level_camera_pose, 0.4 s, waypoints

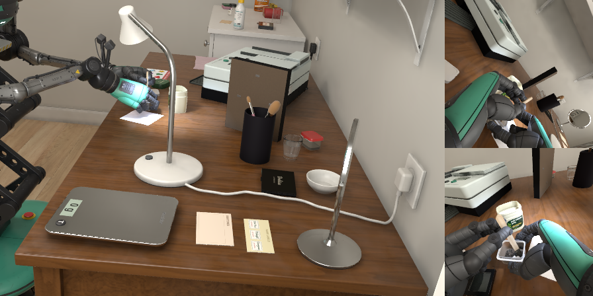R -189 510 1434, 23 70 67, 95 -2 -30, 32, tips 15 21 124, 24 67 125, 7 68 125, -10 43 56, -22 42 51. L -193 440 1447, 53 -2 -85, -85 -9 -53, 0, tips 15 -42 124, 24 -54 125, 7 -54 125, -11 -43 56, -22 -42 51. Base. Camera 529, 4 41 91, 100 -9 0
R453628609523570567595498470032t500500500i500500500m500500500r500500500l500500500 L452610612553498415415491447000t500500500i500500500m500500500r500500500l500500500 B500500500

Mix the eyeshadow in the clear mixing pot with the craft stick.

R453628609523570567595498470017t501521495i499490497m499490497r500499501 L452610613553504415415495447000t501482493i498507497m499509496
